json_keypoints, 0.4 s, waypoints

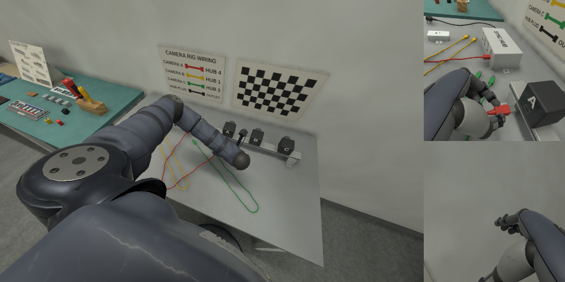R 499 -330 455, 76 47 -45, 64 -66 39, 96, tips 15 -12 123, 21 106 124, 4 106 125, -13 107 122, -28 104 102. L 505 240 105, 69 19 -70, 25 -97 -2, 3, tips 15 -34 124, 16 -59 125, 7 -45 63, -10 -43 56, -22 -42 51. Base. Head 34 53. Camera 112 41 694, 50 34 -80, 56 -83 0
{"right": {"points": [408.2, -386.4, 509.3, 461.7, -291.5, 432.5, 536.4, -367.7, 478.0], "thumb": [14.9, -12.0, 123.1], "index": [21.1, 105.6, 124.2], "middle": [3.9, 106.3, 125.3], "ring": [-12.5, 106.7, 121.6], "little": [-28.1, 104.4, 102.2]}, "left": {"points": [421.8, 217.0, 188.2, 507.7, 228.5, 104.4, 501.9, 251.2, 104.8], "thumb": [15.3, -33.6, 123.9], "index": [16.4, -59.0, 125.1], "middle": [6.6, -45.1, 62.8], "ring": [-10.1, -43.1, 55.8], "little": [-21.9, -41.8, 51.3]}, "base": [0.0, 0.0, 0.000], "head": [0.598, 0.927]}

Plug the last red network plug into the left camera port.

{"right": {"points": [407.8, -385.8, 509.6, 461.3, -291.0, 432.8, 536.0, -367.1, 478.3]}, "left": {"points": [424.1, 217.8, 188.0, 509.6, 230.8, 104.2, 504.6, 250.2, 104.5], "thumb": [17.3, -49.5, 118.7], "index": [18.7, -43.9, 119.2], "middle": [6.6, -45.1, 62.7], "ring": [-10.4, -42.5, 55.9], "little": [-21.3, -41.0, 51.5]}, "head": [0.597, 0.926]}
